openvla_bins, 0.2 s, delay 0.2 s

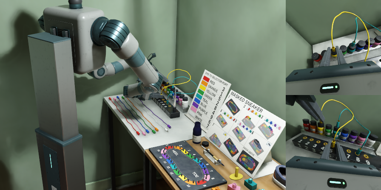R 115 5 2401, 79 11 61, 55 32 -77, 22. L 161 -106 2496, 73 54 41, 23 38 -90, 22. Base. Camera 1813, -1 -92 -39

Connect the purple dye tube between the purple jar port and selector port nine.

123 128 125 128 128 128 55 123 124 125 128 128 128 55 128 128 128
